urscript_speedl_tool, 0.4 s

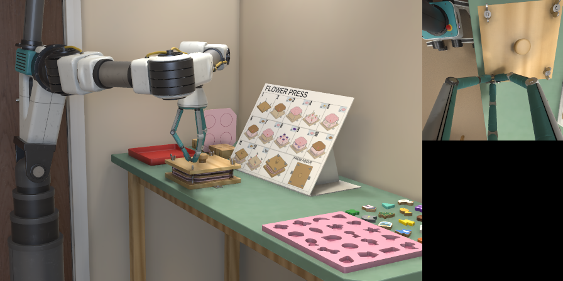R -52 429 1933, 0 100 0, 99 0 -10, 10, tips 0 -10 199, 10 6 199, -11 7 199. Base. Camera 518, 0 19 98, 100 0 0

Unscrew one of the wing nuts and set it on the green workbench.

speedl(in_tool([-0.015, 0.016, -0.005, 0.00, 0.00, 0.13]), a=5)
rq_move(255)
set_thumb([0.000, 0.000, 0.000])
set_index([0.000, 0.000, 0.000])
set_middle([0.001, 0.004, 0.002])
set_base([0.000, 0.000, 0.000])
